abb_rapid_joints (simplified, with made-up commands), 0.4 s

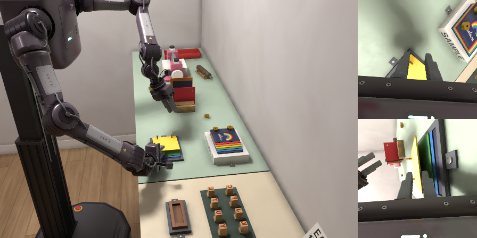R joints 25 32 -60 53 -33 43 94, 470 -87 44, 26 92 -29, 1 -30 -95, 17. L joints 83 30 -121 100 -42 -35 25, 505 99 139, 45 -5 -89, 70 -60 39, 28. Torso joints 945. Base. Camera 620 -1291 913, -5 86 -51, 100 5 -2
T_ROB_R: MoveAbsJ [24.5,32.2,-59.9,52.9,-32.6,43.4,94.4], v10, fine, tool0;
T_ROB_R: g_MoveTo 16.7;
T_ROB_L: MoveAbsJ [83.4,29.9,-121.1,100.1,-41.6,-34.7,24.6], v10, fine, tool0;
T_ROB_L: g_MoveTo 27.7;
Set_torso [945.1];
Set_base [0.0,0.0,0.0];

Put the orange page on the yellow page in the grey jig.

T_ROB_R: MoveAbsJ [19.9,41.4,-55.0,70.2,-30.6,37.4,93.5], v200, fine, tool0;
T_ROB_L: MoveAbsJ [89.6,46.4,-124.9,102.3,-39.9,-23.7,-0.2], v300, fine, tool0;
Set_torso [943.6];
Set_base [0.1,0.0,0.0];
